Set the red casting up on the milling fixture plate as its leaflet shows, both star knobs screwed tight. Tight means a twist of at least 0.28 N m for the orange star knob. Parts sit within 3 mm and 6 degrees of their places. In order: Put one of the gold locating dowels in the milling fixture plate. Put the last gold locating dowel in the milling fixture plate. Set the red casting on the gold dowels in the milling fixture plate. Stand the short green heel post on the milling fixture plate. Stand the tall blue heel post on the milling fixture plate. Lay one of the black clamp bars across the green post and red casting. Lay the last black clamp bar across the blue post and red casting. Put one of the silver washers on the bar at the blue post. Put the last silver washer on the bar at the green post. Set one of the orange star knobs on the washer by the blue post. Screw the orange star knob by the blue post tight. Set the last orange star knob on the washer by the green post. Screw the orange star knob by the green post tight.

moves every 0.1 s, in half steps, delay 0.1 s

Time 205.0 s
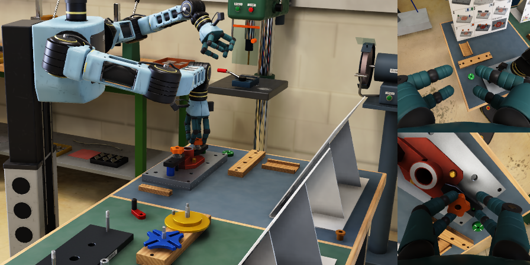C517 R504639703499600500469500595029t521483628i519528631m481528631r481479630e478579629 L527577745554567448431500428029t519523609i519477609m481477609r481522609e439565815

Rt497474503r500483501
Rt497488501r500488501
R498498500500484498500t499506500r500502500
R496498506500442498500t500512500r500507500
R496498504500400498500t501511500
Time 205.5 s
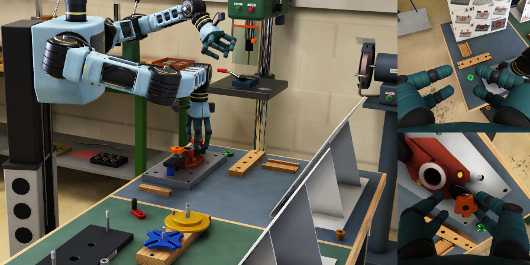C517 R505639700500600500466500594050t518463632i519528631m481529631r481465631e478578628 L528577743553567449431500428029t519523609i519477609m481477609r481522609e439565814

R496498498500370500500
R498500494500358500500
R498500496500354500500
R498498498500354500500
R498498500500354500500r500501500
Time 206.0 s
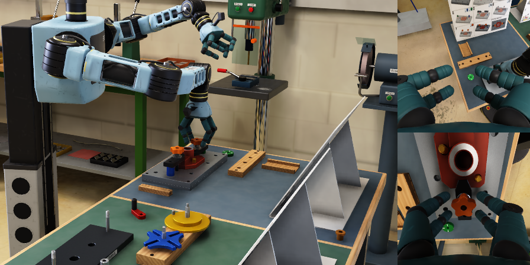C517 R504639700500600500406500534042t519471632i519528631m481529631r481471631e479576628 L527577744554567449431500428029t519523609i519477609m481477609r481522609e439565815

R498498500500354500500
R498498498500354500500
R498498498500354500500
R496498498500354500500
R496500498500354500500
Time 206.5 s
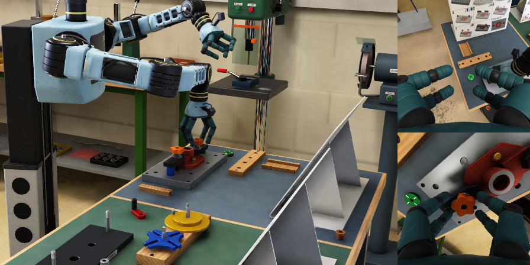C517 R504639700500600500420500439042t519471632i519529631m481529631r481471631e479574629 L527577744554567449431500428029t519523609i519477609m481477609r481522609e439565815

R498500498500354500500
R498498498500352500500
R498498498500352500500
R498498498502352500500
R498498498502354500500
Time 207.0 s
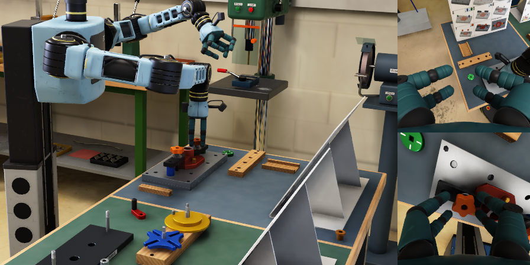C517 R504639700500600499509499400042t519471632i519529631m481529631r481471631e480572629 L527577744554567449431500428029t519523609i519477609m481477609r481522609e439565815

R498498498502354500500
R498500498500354500500
R498500498500354500500
R498500498500354500500
R498498498500354500500
